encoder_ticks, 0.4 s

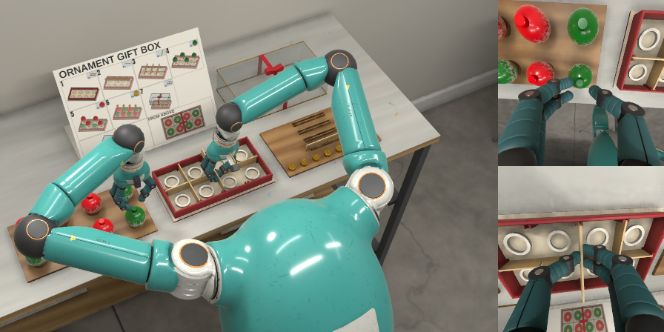R joints 136 50 -93 116 103 -68 1, 423 -1 57, 6 11 -99, -1 99 11, 0, tips 0 -7 144, 12 7 146, -12 7 146. L joints 117 89 -69 128 -72 94 -24, 405 245 110, 0 3 -100, 0 -100 -3, 23, tips 0 21 145, 12 -19 147, -12 -19 147. Torso joints 361. Base. Camera -585 524 1543, 53 -33 -79, -47 -88 5
3590,2615,991,3363,3217,1269,2061,0,0,-7,144,12,7,146,-12,7,146,3381,3063,1258,3499,1229,3113,1778,23,0,21,145,12,-19,147,-12,-19,147,361,0,0,2048

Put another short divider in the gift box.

3576,2611,990,3356,3220,1272,2053,0,0,15,131,12,-13,136,-12,-13,136,3381,3063,1258,3499,1229,3113,1778,22,0,21,145,12,-19,146,-12,-19,146,361,0,0,2048
